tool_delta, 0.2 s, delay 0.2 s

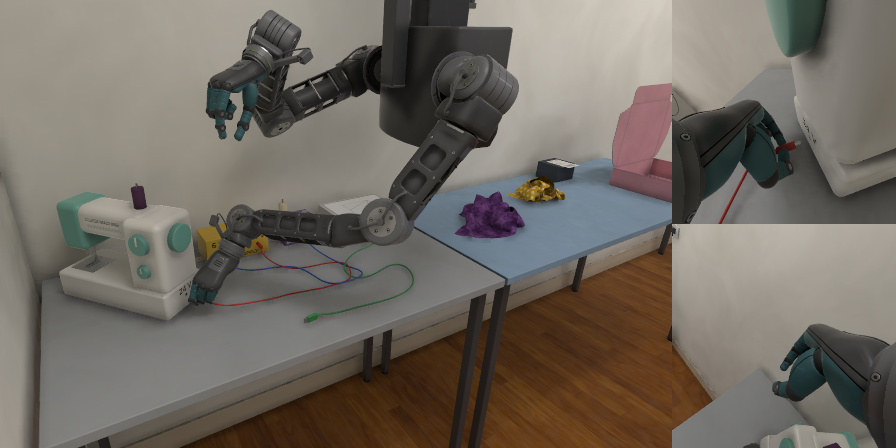R -193 184 833, -15 97 -20, -59 -25 -77, 10, tips 15 29 124, 15 65 126, 7 43 74, -10 40 66. L -322 618 930, -32 94 11, 32 0 95, 0, tips 17 -35 106, 19 -56 108, 7 -45 63, -11 -43 56. Base. Camera 1443, 0 40 92, 100 -1 0

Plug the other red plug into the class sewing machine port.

R500500500500500500501t500500500i500500500m500500500r500500499 L516499504500499500500t502486493i503514491m500500500r500500500 B500500500
